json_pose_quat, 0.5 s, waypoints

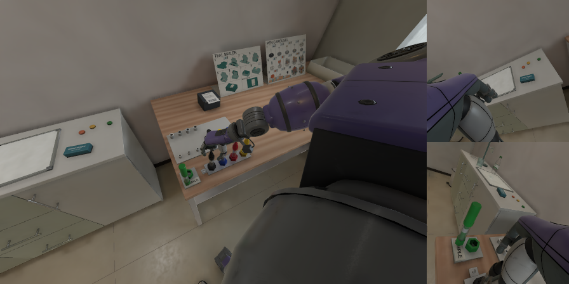R 331 -274 115, 5 14 -99, 87 48 11, 28, tips 15 17 124, 15 76 126, 6 43 70, -10 40 66. L 446 265 444, 0 0 -100, -100 0 0, 96, tips 15 12 123, 21 -106 124, 4 -106 125, -13 -107 122. Base. Head -45 50. Camera 101 -53 579, 46 -45 -77, -71 -71 0
{"right": {"position": [0.331, -0.274, 0.115], "rotation": [0.011, -0.505, -0.860, -0.073], "gripper": 0.028, "thumb": [0.015, 0.017, 0.124], "index": [0.015, 0.076, 0.126], "middle": [0.006, 0.043, 0.070], "ring": [-0.010, 0.040, 0.066]}, "left": {"position": [0.446, 0.265, 0.444], "rotation": [0.000, 0.707, -0.707, 0.002], "gripper": 0.096, "thumb": [0.015, 0.012, 0.123], "index": [0.021, -0.106, 0.124], "middle": [0.004, -0.106, 0.125], "ring": [-0.013, -0.107, 0.122]}, "base": [0.000, 0.000, 0.000], "head": [-0.785, 0.873]}

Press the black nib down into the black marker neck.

{"right": {"position": [0.328, -0.277, 0.098], "rotation": [0.020, -0.507, -0.859, -0.068], "middle": [0.006, 0.045, 0.080]}, "left": {"position": [0.447, 0.264, 0.445]}}
